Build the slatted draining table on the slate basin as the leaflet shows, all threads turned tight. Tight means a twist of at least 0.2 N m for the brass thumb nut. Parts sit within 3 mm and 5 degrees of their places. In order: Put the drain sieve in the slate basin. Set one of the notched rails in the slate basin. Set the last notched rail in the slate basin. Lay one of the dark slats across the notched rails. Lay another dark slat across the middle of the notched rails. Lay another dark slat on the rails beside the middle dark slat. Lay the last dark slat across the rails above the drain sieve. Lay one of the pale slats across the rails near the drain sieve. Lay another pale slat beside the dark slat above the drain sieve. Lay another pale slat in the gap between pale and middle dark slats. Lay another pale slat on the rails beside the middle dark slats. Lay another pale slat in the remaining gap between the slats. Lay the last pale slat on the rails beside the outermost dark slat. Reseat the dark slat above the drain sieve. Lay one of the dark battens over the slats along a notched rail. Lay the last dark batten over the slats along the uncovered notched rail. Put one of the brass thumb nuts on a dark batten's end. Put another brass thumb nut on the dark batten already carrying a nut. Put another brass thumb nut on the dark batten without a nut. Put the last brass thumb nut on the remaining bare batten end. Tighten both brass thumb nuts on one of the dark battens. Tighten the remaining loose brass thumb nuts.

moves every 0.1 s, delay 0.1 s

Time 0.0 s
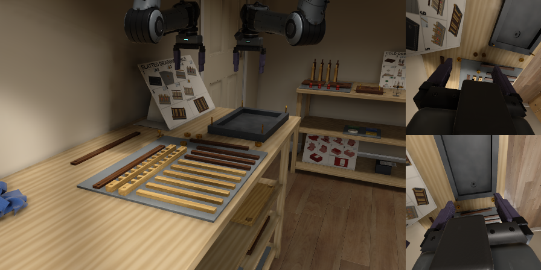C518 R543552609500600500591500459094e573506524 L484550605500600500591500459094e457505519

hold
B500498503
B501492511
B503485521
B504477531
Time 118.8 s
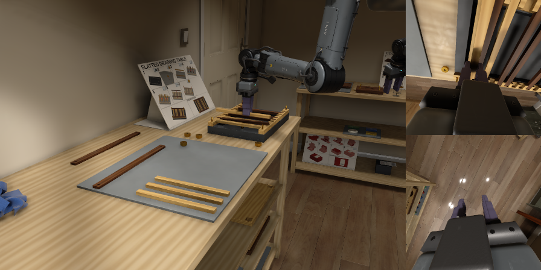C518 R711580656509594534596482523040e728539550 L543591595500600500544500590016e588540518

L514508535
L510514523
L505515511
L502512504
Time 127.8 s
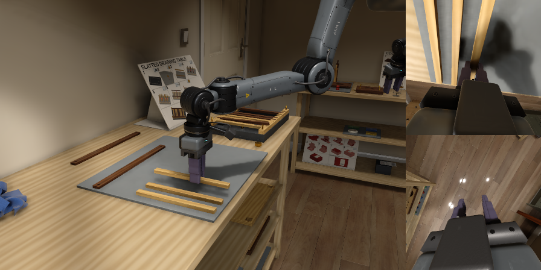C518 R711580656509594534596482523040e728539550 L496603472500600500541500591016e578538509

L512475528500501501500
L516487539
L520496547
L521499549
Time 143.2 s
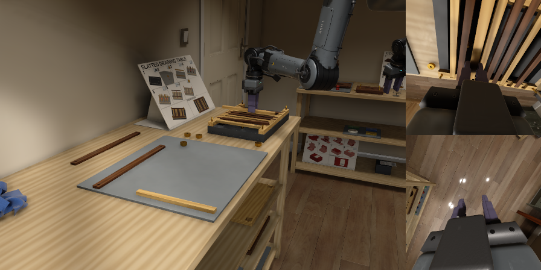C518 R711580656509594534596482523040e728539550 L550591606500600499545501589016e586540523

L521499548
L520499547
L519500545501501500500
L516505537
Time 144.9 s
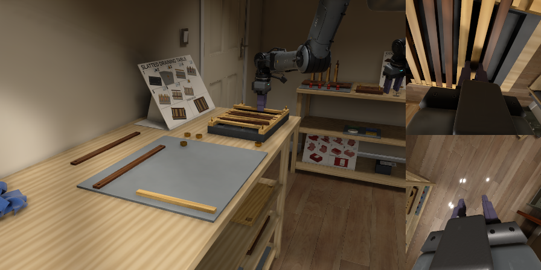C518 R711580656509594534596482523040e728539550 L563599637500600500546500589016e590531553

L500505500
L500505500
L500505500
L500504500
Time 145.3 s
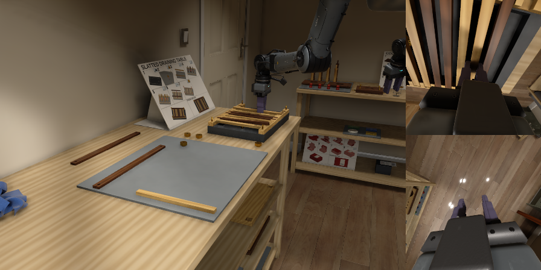C518 R711580656509594534596482523040e728539550 L563601637500600500545500589016e590531554

L500503500
L500503500
L500503500
hold
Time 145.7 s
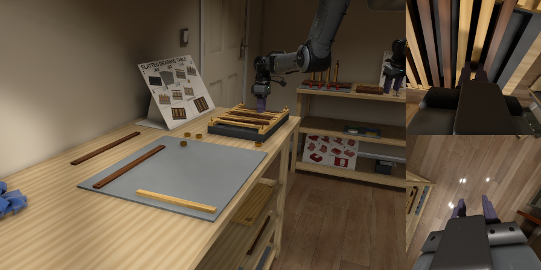C518 R711580656509594534596482524040e728539550 L563603637500600500546500589016e590531554

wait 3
L500501500500500500510
L500501500500500500503
L500498500
L501494500
L499486498
L497477494
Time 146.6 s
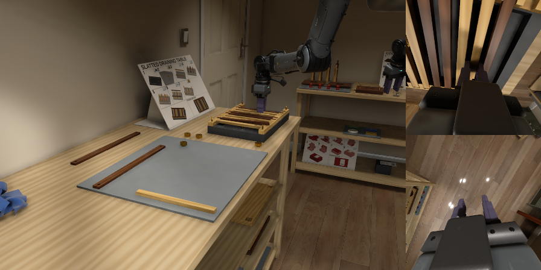C518 R711580656509594534596482524040e728539550 L563601637500600500546500589019e590531554

L492476483
L487482470
L482491458
L480497453
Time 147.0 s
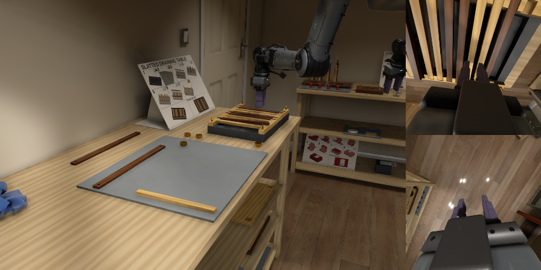C518 R711580656509594534596482524040e728539550 L560592630500600500546500589019e587535545

L479500451499499500500
L479500451
L478500451
L478501451
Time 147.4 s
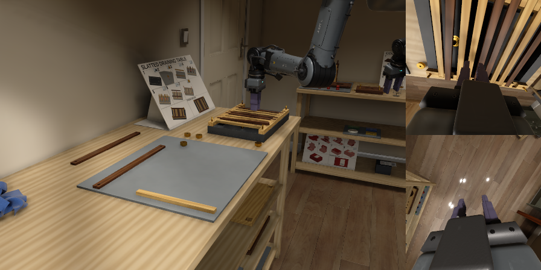C518 R711580656509594534596482524040e728539550 L551591609500600500545500589019e586539527

L479501452500499500500
L480501452
L480500451
L479500451
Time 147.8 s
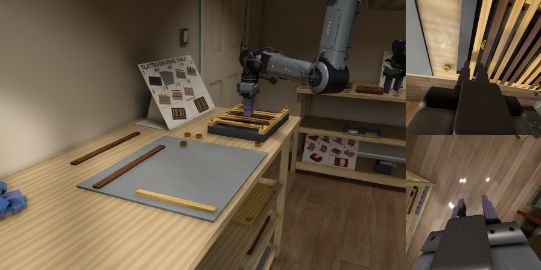C518 R711580656509594534596482524040e728539550 L542591587500600501544499590019e591540513

L479501452
L479501452
L479500452
L479500452499499500500
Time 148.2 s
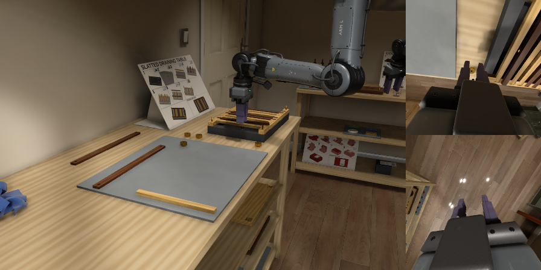C518 R711580656509594534596482524040e728539550 L533591565500600501544499590019e599540505

L479500451
L479500452
L479500452
L479500452
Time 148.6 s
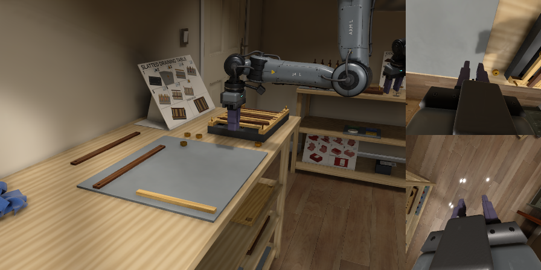C518 R711580656509594534596482524040e728539550 L524591543501600500543500590019e605539505

L479500452
L478500452500499501500
L478500452
L479500452
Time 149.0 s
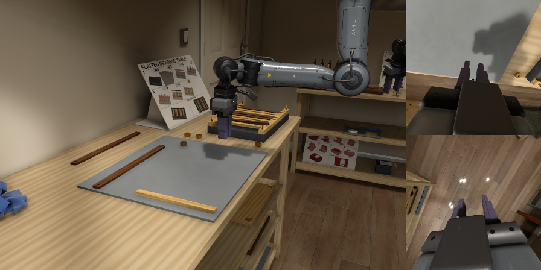C518 R711580656509594534596482524040e728539550 L515591521500600501543499590019e604540510

L478500452
L478500452499499500500
L479500452
L479499451
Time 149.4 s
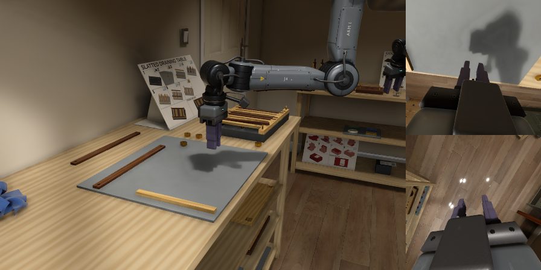C518 R711580656509594534596482524040e728539550 L506592500500600500542499591019e595540512

L479499451
L479499452
L479500452
L479500451
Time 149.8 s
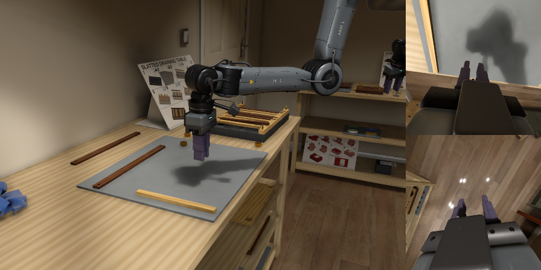C518 R711580656509594534596482524040e728539550 L498591478500600500542499591019e582539509

L479501453499499500500
L481504456
L485511465
L491520478
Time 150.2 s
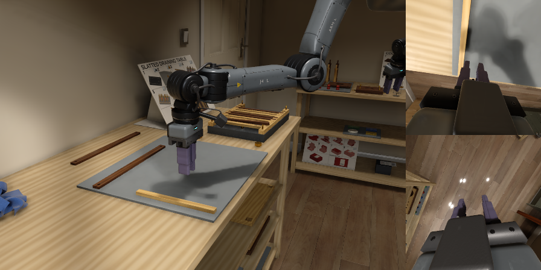C518 R711580656509594534596482524040e728539550 L489592457501600500541500591019e568534500

L496523490
L499518497
L500510499
L500504500500500501500
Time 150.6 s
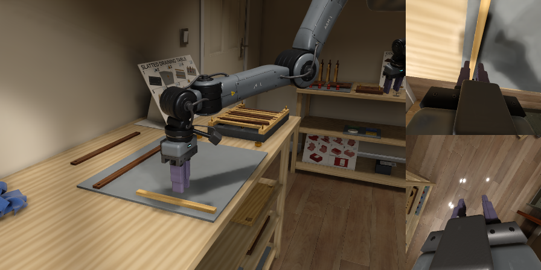C518 R711580656509594534596482524040e728539550 L487601451501600500541500591019e562532497

hold
hold
hold
L500503500500500500512
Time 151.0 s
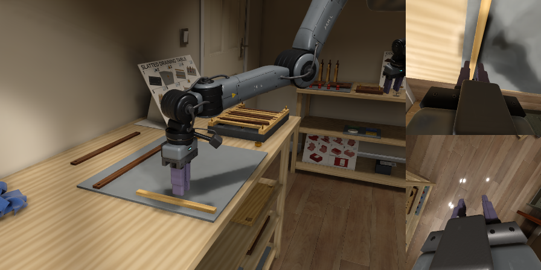C518 R711580656509594534596482524040e728539550 L487602451500600500541500591019e563532497

L500507500
L500510500
L500511500
L500512500
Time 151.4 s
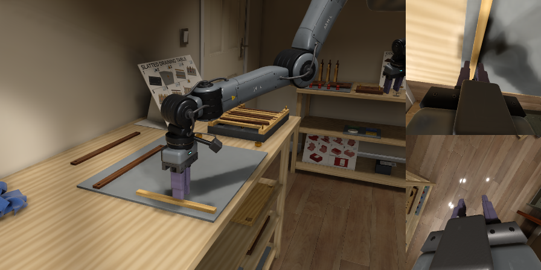C518 R711580656509594534596482524040e728539550 L487605451500600500541500591020e562531497

L500512500
L501510500
L501507500
L500504500
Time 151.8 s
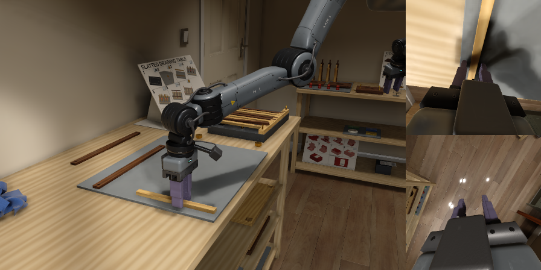C518 R711580656509594534596482524040e728539550 L487610451500600500541500591031e561531497

hold
hold
hold
L500500500500500500481
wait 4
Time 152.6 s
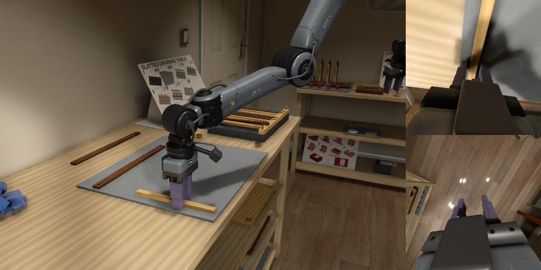C518 R711580656509594534596482524040e728539550 L487611451500600500541500591031e561531497

hold
hold
hold
L500497500500500500495
L500493500
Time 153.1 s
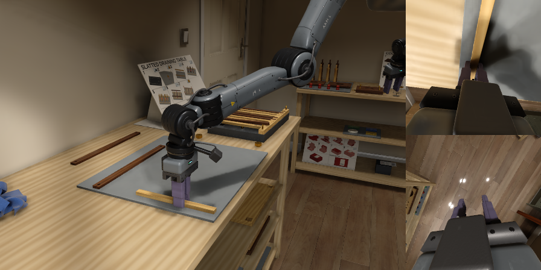C518 R711580656509594534596482524040e728539550 L487611451500600500541500591016e561531497

L500486500
L500477500
L502469504
L505464510
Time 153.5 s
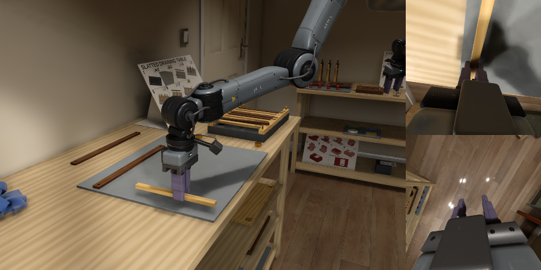C518 R711580656509594534596482523040e728539550 L487604451500600500541500591016e562532497

L509469522
L514481534
L519492543
L521499548
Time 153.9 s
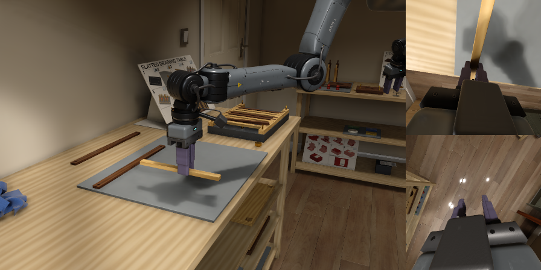C518 R711580656509594534596482523040e728539550 L490591460500600500541501591016e571536502

L521501549500501500500
L521501548
L521500547e531504508
L521500548e529503505
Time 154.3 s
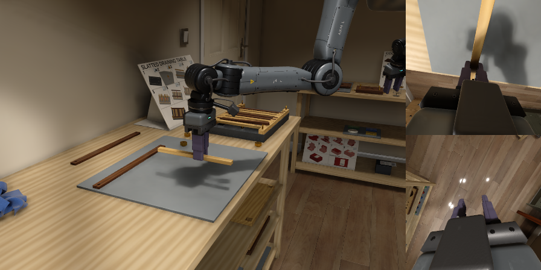C518 R711580656509594534596482523040e728539550 L499591481499600499542501591016e585540509

L520501548e528501503
L521501548501500500500e526500501
L521500548
L521500548501501500500
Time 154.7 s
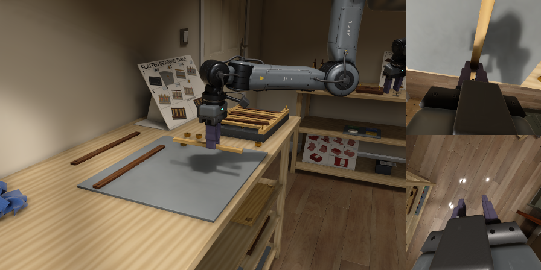C518 R711580656509594534596482523040e728538550 L508591503499600499542501591016e598540511

L520500547
L520500547
L520500548
L521500548500501499500
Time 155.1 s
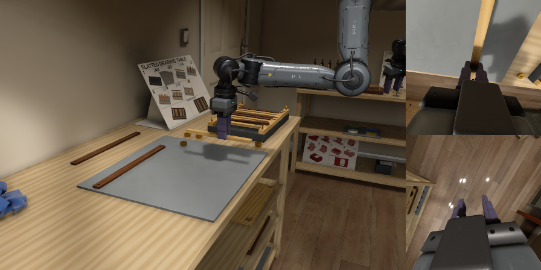C518 R711580656509594534596482523040e728538550 L517591524499600500542501591016e605540508

L521500548
L520500547
L520500548
L520500548501500500500
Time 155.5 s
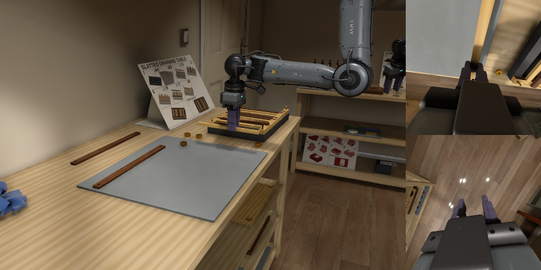C518 R711580656509594534596482523040e728538550 L526591546500600499543501590016e604539503

L520499548
L520499548
L520500548501501500500
L520500548
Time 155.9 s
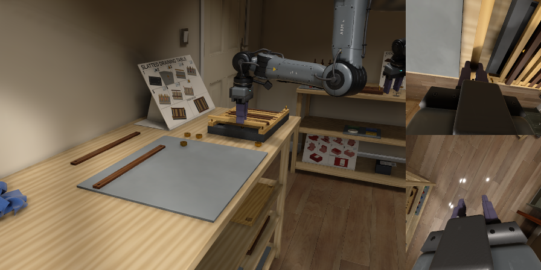C518 R711580656509594534596482523040e728538550 L535591567499600500543501590016e597540504

L521499548
L521499548500500499500
L520500548
L521500548500501499500
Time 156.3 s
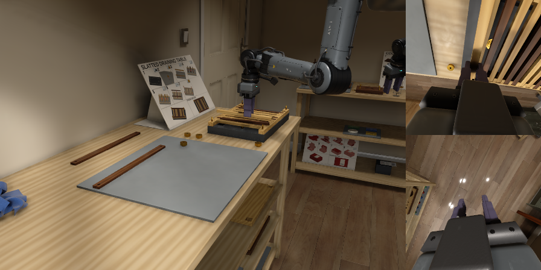C518 R711580656509594534596482523040e728538550 L544591588500600500544500590016e590540513

L521499548
L521499548
L521500548
L521500548
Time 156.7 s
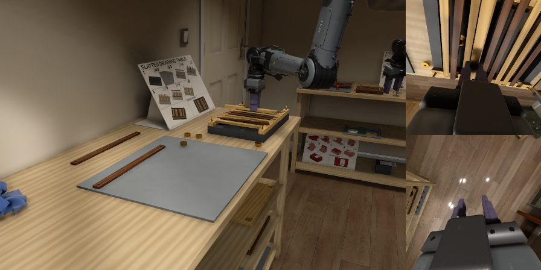C518 R711580656509594534596482523040e728538550 L552591610500600499545501590016e586539528

L521499548
L521499548501501500500
L520500546
L520500545
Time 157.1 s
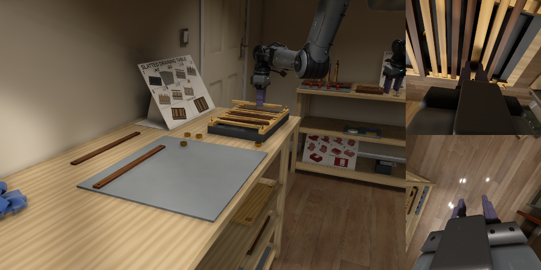C518 R711580656509594534596482523040e728538550 L561591632500600499545500589016e587534547

L517504539
L512511528
L507515515
L503514505
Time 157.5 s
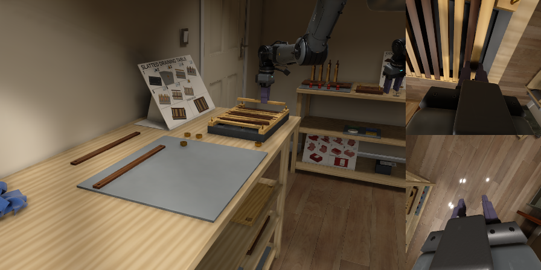C518 R711580656509593534596482523040e728538550 L568593649500600500545500589016e590525563

L501510501
hold
L499500500
hold
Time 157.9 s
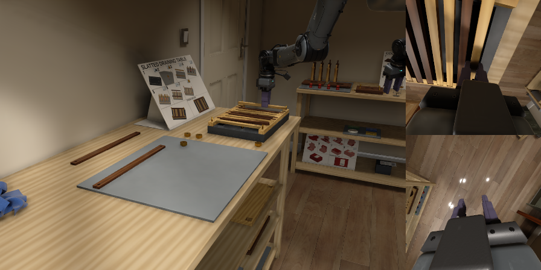C518 R711580656509594534596482523040e728539550 L569597650500600500545500589016e591524566

hold
hold
L499501500
L499503500
L500504501
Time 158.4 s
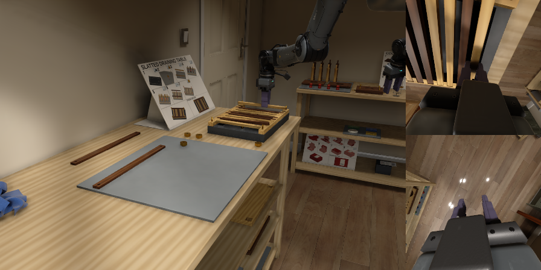C518 R711580656509594534596482523040e728539550 L569598650500600500545500589016e591524566

L501504501
L500504500
L500505499
L500506500
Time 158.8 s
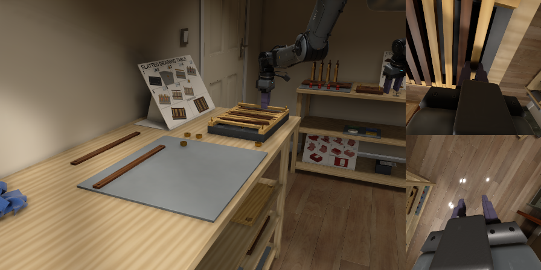C518 R711580656509594534596482523040e728539550 L569599650500600500545500589016e591523566

L501505500
L500503500
L500503500
L500503500
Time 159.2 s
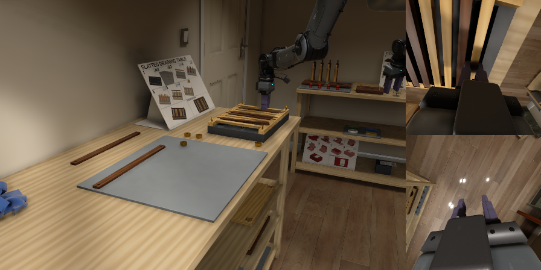C518 R711580656509594534596482523040e728539550 L569602650500600500545500589016e591523567

L500502500
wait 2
L500500500500500500510
L500500500500500500503
hold
